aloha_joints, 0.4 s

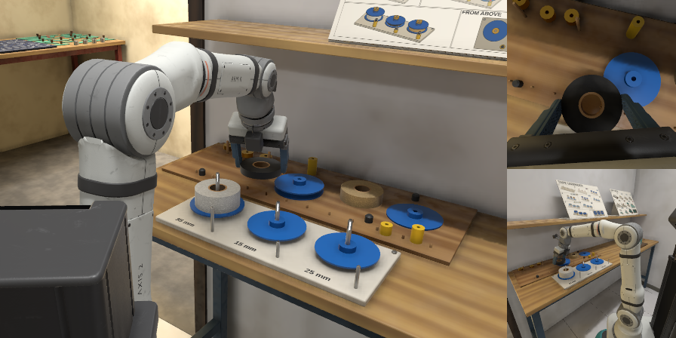R joints 28 3 98 4 56 -11, 525 -231 68, 39 -14 -91, -33 -95 0, 88. Torso joints 121. Base. Camera -397 -123 438, 92 -9 -38, -9 -100 3
[0.490, 0.049, 1.703, 0.077, 0.970, -0.187, 0.80, 0.121, 0.000, 0.000, 0.000]

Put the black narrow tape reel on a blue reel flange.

[0.636, -0.145, 1.842, 0.137, 1.045, -0.348, 0.71, 0.121, 0.000, 0.000, 0.000]
